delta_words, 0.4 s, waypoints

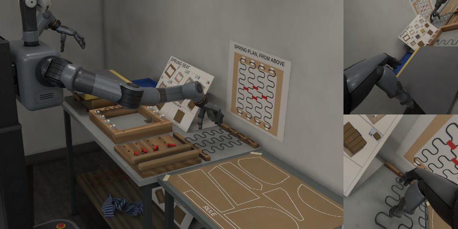R 183 902 2091, 0 100 1, 87 -1 50, 79, tips 17 -1 123, 28 94 125, 6 94 125, -13 40 66. L -539 683 2629, 17 98 3, -98 18 -7, 96, tips 17 13 122, 29 -106 123, 6 -107 125, -18 -107 121. Base. Camera 960, 0 38 93, 100 -1 0

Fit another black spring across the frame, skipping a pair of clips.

R right 7 down 2 away 2 tipaway 0 close 1t499501500i500500500m500500500r500501499 L right 0t500500500 B500500500
